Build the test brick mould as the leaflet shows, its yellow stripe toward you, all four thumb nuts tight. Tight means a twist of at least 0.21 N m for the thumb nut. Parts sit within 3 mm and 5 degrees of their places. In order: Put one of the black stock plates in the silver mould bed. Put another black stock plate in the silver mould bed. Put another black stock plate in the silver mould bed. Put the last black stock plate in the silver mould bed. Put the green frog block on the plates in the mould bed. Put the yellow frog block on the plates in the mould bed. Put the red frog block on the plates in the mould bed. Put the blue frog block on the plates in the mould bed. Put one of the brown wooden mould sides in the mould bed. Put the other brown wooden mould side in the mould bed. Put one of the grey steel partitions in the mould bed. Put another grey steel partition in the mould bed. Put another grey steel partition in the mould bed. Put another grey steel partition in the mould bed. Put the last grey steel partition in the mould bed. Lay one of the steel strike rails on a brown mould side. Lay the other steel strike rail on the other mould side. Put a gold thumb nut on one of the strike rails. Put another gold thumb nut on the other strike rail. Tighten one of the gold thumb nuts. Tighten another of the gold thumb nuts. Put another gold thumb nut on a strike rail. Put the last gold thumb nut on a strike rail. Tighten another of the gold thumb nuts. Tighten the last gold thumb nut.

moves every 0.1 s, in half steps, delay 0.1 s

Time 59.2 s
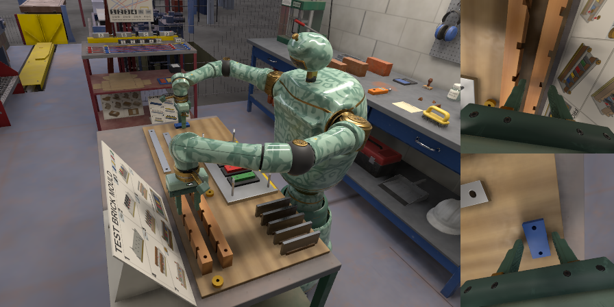C533 R450672575500600499461501592054e503611625 L477656411500600500408500461042e550604409

hold
R500500500500500500476
hold
hold
hold
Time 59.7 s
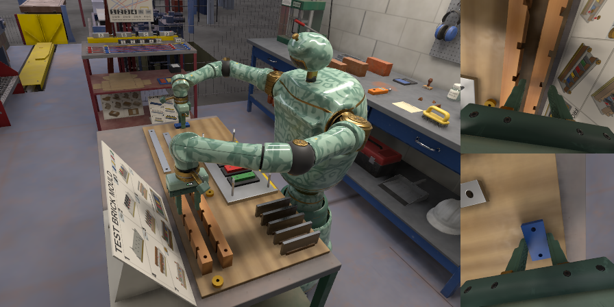C533 R450672575500600499461501592035e503611625 L477656411500600500408500461042e550604409

R502496501
R502480501500500500494
R504462497
R513440484
R523426469
R539430450
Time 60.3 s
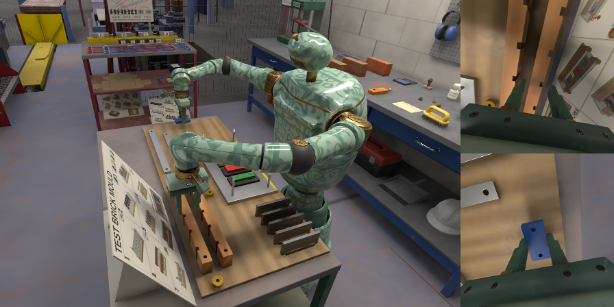C533 R453661572500600499461500592035e503607625 L477656411500600500408500461042e550604409

R553444435
R560458427
R563468422e481478475
R566476419
R567482418
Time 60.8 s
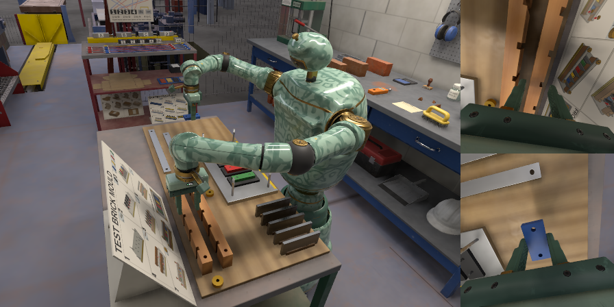C533 R469650553500600500461500592035e499602619 L477656411500600500408500461042e550604409

R566484419498500499500
R567484418
R569486418
R569486418
R567490418
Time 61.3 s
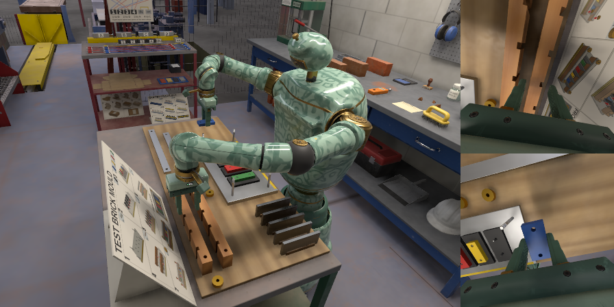C533 R487646532500600500461500592035e490599603 L477656411500600500408500461042e550604409

R567498418
R568516420
R563532426
R543546448
R526554471
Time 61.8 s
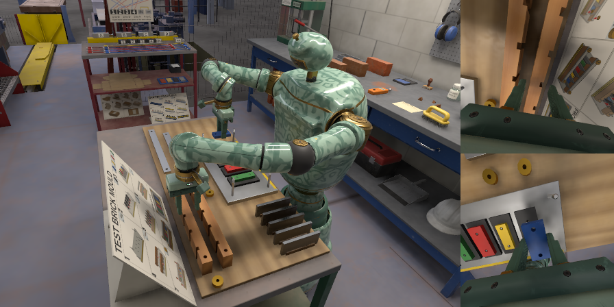C533 R503652513500600501461499592035e484603582 L477656410500600500408500461042e550604409

R513548489
R505534498
R503516499
hold
hold
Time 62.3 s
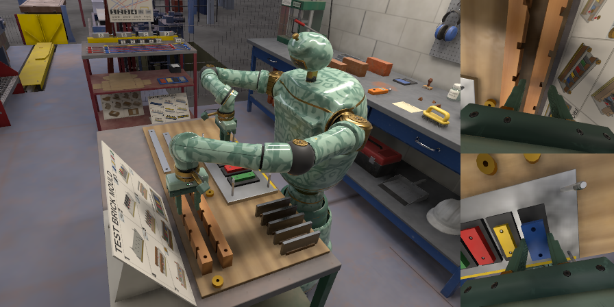C533 R504659511500600500461500592035e483608580 L477656411500600500408500461042e550604409

hold
R501506503 L500514504500500500504
R502514501500502500500 L498530508
R500516500 L498542508
R500514500 L500546504
R502514501 L501538503
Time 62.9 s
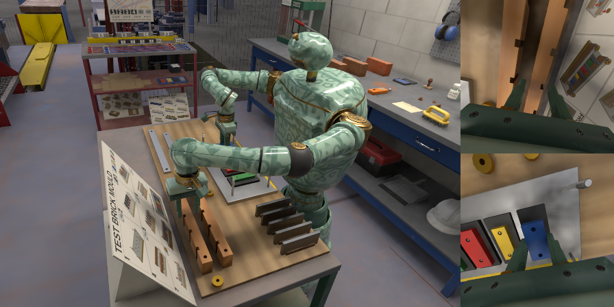C533 R504662511501600500462500592035e483610580 L477663412500600500408500461042e550609409

R502514501 L500524500
R502514501 L500510500
R502514501
hold
R500502500
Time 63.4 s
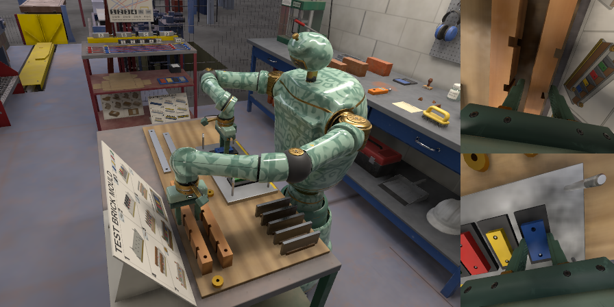C533 R504666511501600500462500592035e483612580 L477668412500600500408500461046e549611409

L502500501500502500474
hold
hold
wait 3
L500500500500500500490
R500502500499500502515
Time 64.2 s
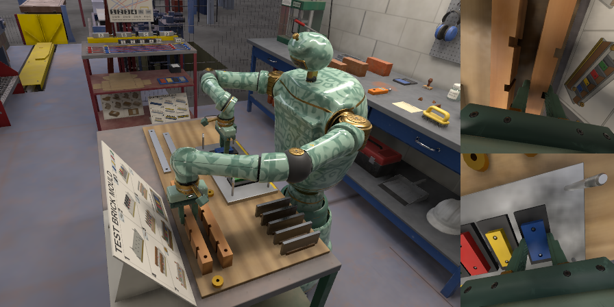C533 R504666511501600500462500592035e483612580 L477668412500600500407500462028e549611409

R500502500499500502511
hold
hold
R502498501 L500496500
R502484501 L500482500
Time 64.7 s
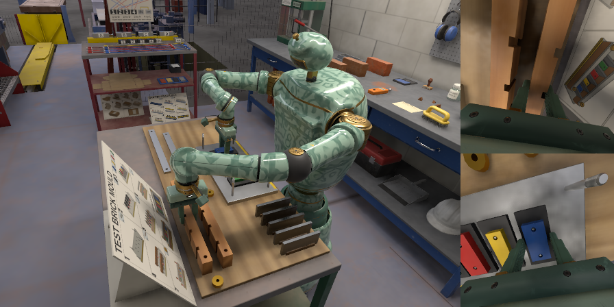C533 R504666511500600499462500592046e483612580 L477668412500600500407500462028e549611409

R498462504 L502460501
R493438514500502500500 L504432506500506500500
R486424531500506500500 L505412516500518500500
R472430555500512500500 L510410532500538500500
R462448575501514498500 L514420548500556500500
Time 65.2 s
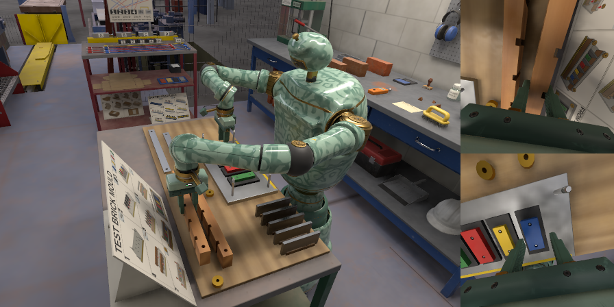C533 R501652516500600499465501594046e485603588 L477653414500600500404500472028e550600409

R456460585501516498500 L515438555500566500500
R453468591500518500500 L517452558501570498500e503478504
R452474593502520501500 L518466557501570498500e503482504
R453478591502518501500 L516474556500570500500
R453486591502518501500 L517478558500572500500
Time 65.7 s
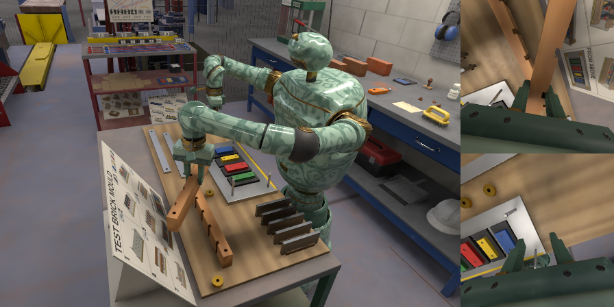C533 R489643539500600499481501598046e495600613 L481640429500600500406500535028e552593410

R460498583503516499500 L517482558500568500500
R470514559502512501500 L517484558501570498500
R484528530502506501500 L516484556501570498500
R495522511 L516484556500570500500
L517482554500568500500
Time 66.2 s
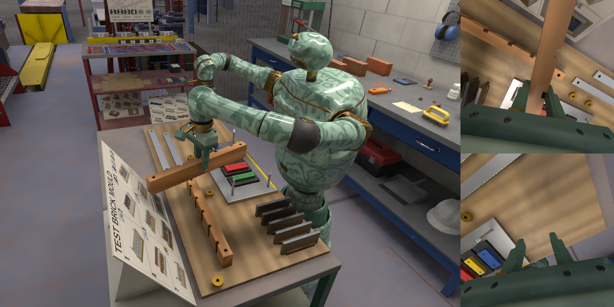C533 R481646554500600499491501600046e502603622 L486636444500600500450500586028e551588413

L518482557500570500500
L517484558500570500500
L516482556500568500500
L516482556501570498500
R502498501 L516484556501570498500
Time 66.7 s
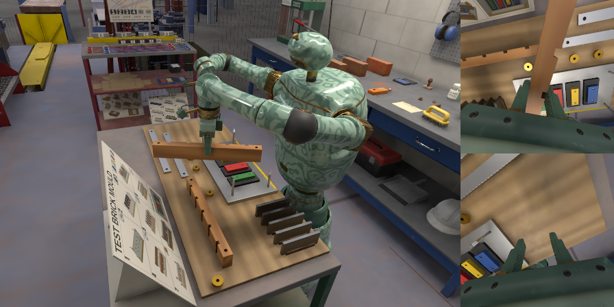C533 R480646554500600500491500600046e501603622 L490632460500600500516500599028e549583418

L518484557500568500500
L518486557500568500500
L516490556500570500500
L516502556500570500500
L517516554500566500500
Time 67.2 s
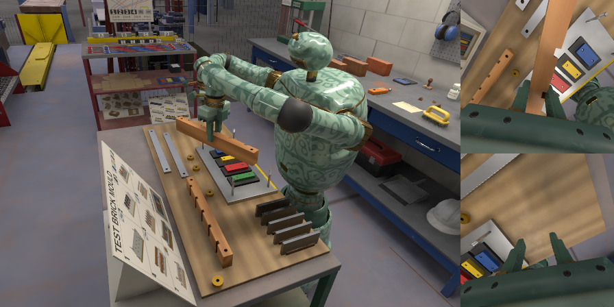C533 R480646554500600500491500600046e502603622 L494629475500600500574500567028e546580425

L511534539500548500500
L508548524500530500500
L503544511500514500500
L504530502
L503514499
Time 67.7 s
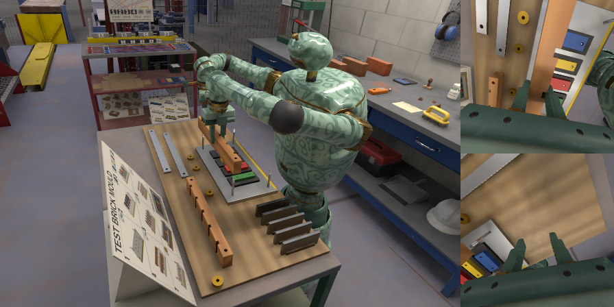C533 R480646554500600500491500600046e501603622 L496640483500600500592501539028e543585427

hold
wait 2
L502496501
L502498501502502501500
L501504498504504500500
L502510496
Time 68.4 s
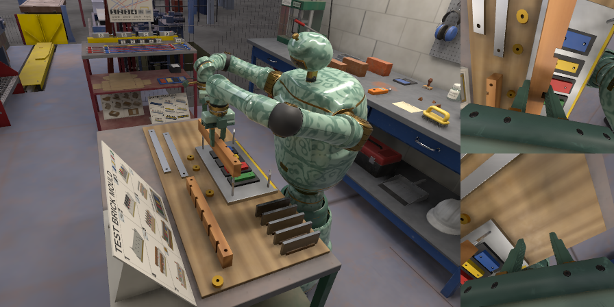C533 R480646554500600500491500600046e502603622 L496641483499600501592500538028e543586425

L501512498
L502512501
L502512501
L503512499
L503514499
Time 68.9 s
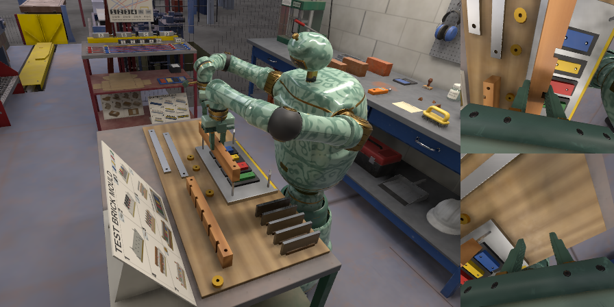C533 R480646554500600500491500600046e502603622 L496646483500600501593500538028e542589425

L502516501
L502516501
L502510501
hold
hold
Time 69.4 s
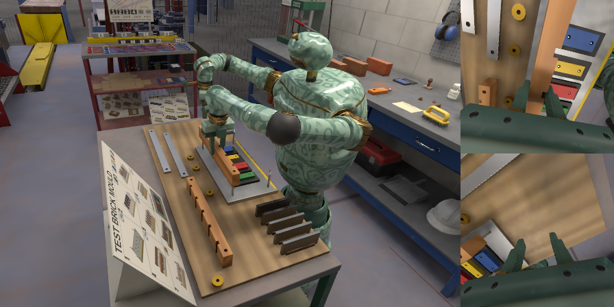C533 R480646554500600500491500600046e502603622 L496650483500600502593500538028e542591424

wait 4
L503498499
hold
hold
hold
L500510500
L500526500e496524495
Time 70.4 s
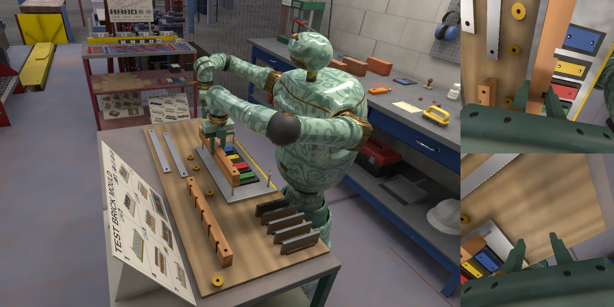C533 R480646554500600500491500600046e502603622 L497650482500600502593500538028e542592424

L503538499
L503540499
R502498501 L502536501
L502532501
L502522501
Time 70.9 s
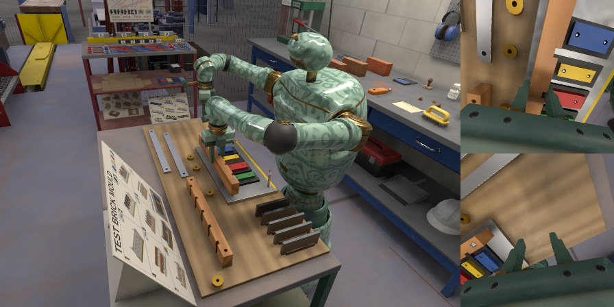C533 R480646554500600500491500600046e502603622 L497661482500600502593500538028e540599423

L503512499
L503504499
hold
hold
L502500501500500500514
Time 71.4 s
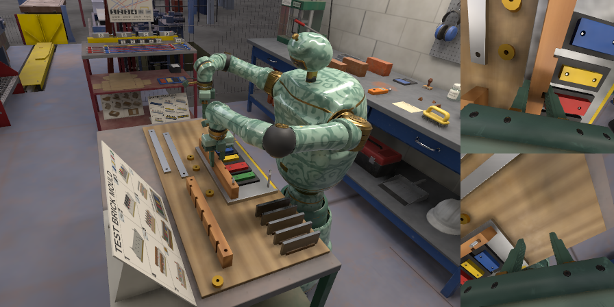C533 R480646554500600500491500600046e502603622 L497664482500600502593500538028e540600423

L502500501500500500510
hold
hold
L501496498
L501482498
L500462500
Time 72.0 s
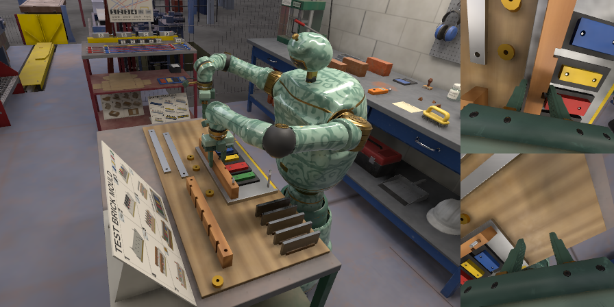C533 R480646554500600500491500600046e502603622 L497663482500600502593500538038e540599423

L501436498
L500418491
L498426461
L496448428500500500508
L494474407
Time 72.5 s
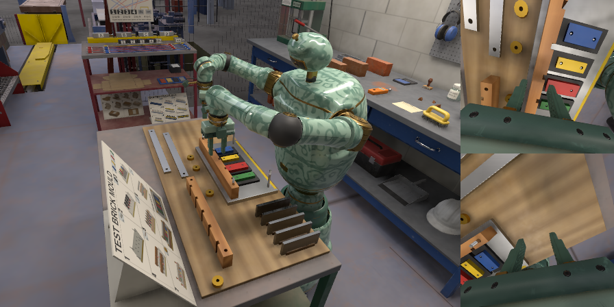C533 R480646554500600500491500600046e502603622 L496646476499600502593500538038e546589419

L493494400498500499500
L492504397
L491508399
L492512397
L492512397
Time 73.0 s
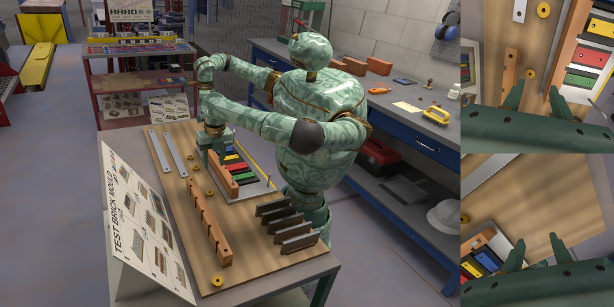C533 R480646554500600500491500600046e502603622 L494646449500600501593500538046e556590407

L492510397
L491512399498498499500
L493520404
L494530416
L496536446497500501500
